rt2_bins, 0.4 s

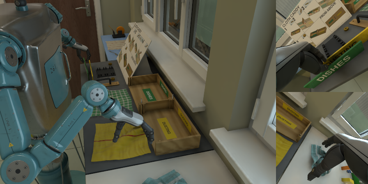R 426 -239 189, 0 0 -100, 100 0 0, 96, tips 15 -12 123, 21 106 124, 4 106 125. L 87 681 90, 7 1 -100, -96 -28 -7, 9, tips 15 -35 124, 21 -59 126, 4 -59 126. Base. Camera 447 -845 735, 0 86 -51, 100 -2 -2

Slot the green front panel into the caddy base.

0 128 128 128 128 128 128 0 128 128 128 128 128 128 128 128 128 128 129 121 128 128 128 230 128 128 128 128 128 128 128 128 128 128 128 128
